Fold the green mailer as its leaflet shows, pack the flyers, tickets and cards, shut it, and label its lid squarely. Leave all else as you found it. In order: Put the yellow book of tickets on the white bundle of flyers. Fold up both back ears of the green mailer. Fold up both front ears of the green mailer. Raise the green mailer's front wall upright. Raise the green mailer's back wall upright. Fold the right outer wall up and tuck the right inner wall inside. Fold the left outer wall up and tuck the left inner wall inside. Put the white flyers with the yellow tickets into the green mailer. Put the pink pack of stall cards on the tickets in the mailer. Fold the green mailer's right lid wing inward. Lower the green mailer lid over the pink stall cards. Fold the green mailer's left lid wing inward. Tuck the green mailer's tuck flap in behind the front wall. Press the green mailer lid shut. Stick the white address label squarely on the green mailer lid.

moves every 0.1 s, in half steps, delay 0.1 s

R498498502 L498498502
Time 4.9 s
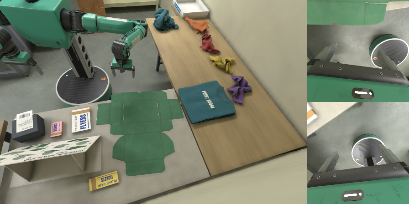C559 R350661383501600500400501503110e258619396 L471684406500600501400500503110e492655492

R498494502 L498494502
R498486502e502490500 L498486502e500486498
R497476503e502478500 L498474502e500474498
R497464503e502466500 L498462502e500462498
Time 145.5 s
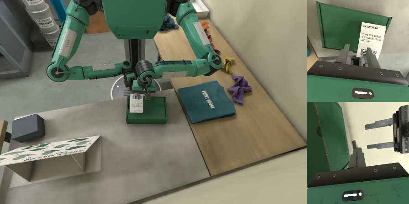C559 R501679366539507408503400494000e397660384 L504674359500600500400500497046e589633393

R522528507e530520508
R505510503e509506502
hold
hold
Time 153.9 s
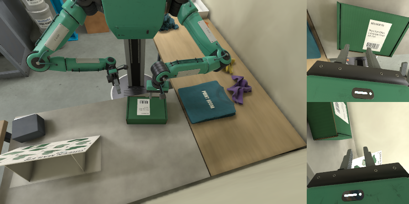C559 R467682374538508408503400492030e364649395 L524674361499600500400499497046e606632404

L573450480e544460523
L546468488e525474513
L518488496
hold
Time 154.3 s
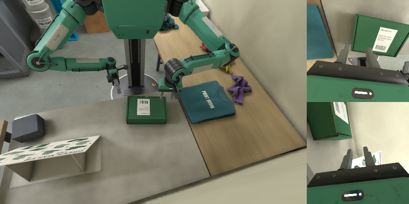C559 R467682374538509408504400492030e364649395 L535667358499600500400499497046e613627407

hold
hold
hold
L498500502
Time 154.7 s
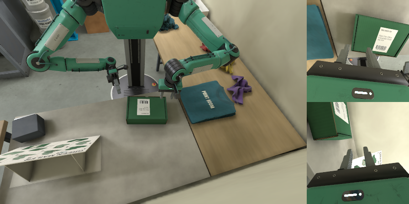C559 R467682374538508408503400492030e364649395 L535667358499600500400499497046e612627407

hold
hold
L498498502
hold
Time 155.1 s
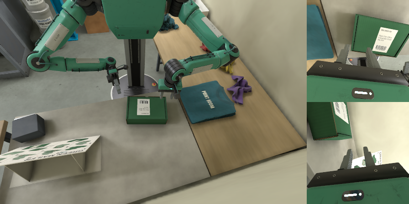C559 R467682374538508408503400492030e364649395 L534667358499600500400499497046e612627407

hold
hold
hold
hold
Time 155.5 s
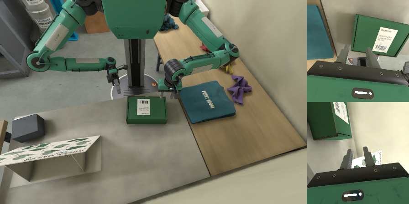C559 R467682374538508408503400492030e364649395 L534667358499600500400499497046e612627407

done
